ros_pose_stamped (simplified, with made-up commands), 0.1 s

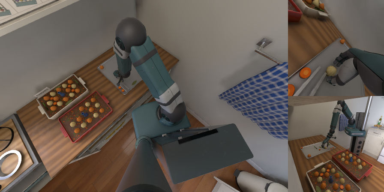R 496 251 32, 6 -6 -100, 82 58 1, 46, tips 15 16 125, 21 77 125, 4 78 125. Base. Camera -6 159 790, 35 -9 -93, -25 -97 0
pose: {position: {x: 0.4960, y: 0.2514, z: 0.0320}, orientation: {x: 0.461, y: 0.887, z: -0.014, w: 0.041}}
gripper: {position: 0.0461}
thumb: {thumb_x: 0.0152, thumb_y: 0.0164, thumb_z: 0.1245}
index: {index_x: 0.0214, index_y: 0.0772, index_z: 0.1255}
middle: {middle_x: 0.0041, middle_y: 0.0778, middle_z: 0.1254}
base: {forward: 0.0000, left: 0.0000, turn_left: 0.000}

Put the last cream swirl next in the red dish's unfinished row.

pose: {position: {x: 0.4958, y: 0.2517, z: 0.0212}, orientation: {x: 0.460, y: 0.887, z: -0.013, w: 0.040}}
gripper: {position: 0.0359}
thumb: {thumb_x: 0.0152, thumb_y: 0.0213, thumb_z: 0.1245}
index: {index_x: 0.0214, index_y: 0.0723, index_z: 0.1255}
middle: {middle_x: 0.0041, middle_y: 0.0729, middle_z: 0.1254}
base: {forward: 0.0000, left: 0.0000, turn_left: 0.001}
